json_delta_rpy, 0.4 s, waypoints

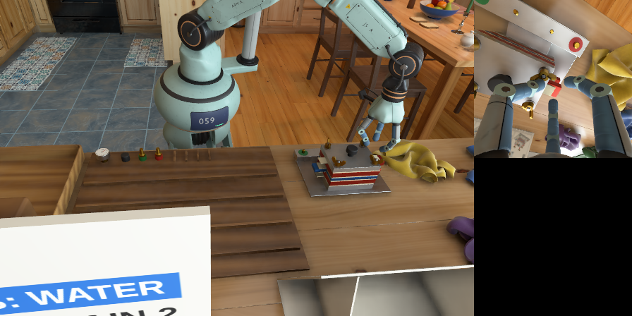R 481 370 123, 0 1 -100, 34 94 1, 38, tips 0 -23 144, 25 14 147, -25 15 146. Base. Camera 1040 -329 681, -70 32 -63, 38 92 5

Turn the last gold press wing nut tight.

{"arm": {"position": {"x": -25.2, "y": 3.7, "z": -0.8}, "rotation": {"roll": -0.1, "pitch": 0.1, "yaw": 0.1}, "grip": 0.31, "thumb": {"thumb_x": 0.0, "thumb_y": -10.2, "thumb_z": 3.7}, "index": {"index_x": 0.1, "index_y": 0.2, "index_z": 0.0}, "middle": {"middle_x": -1.0, "middle_y": 0.6, "middle_z": -0.1}}}
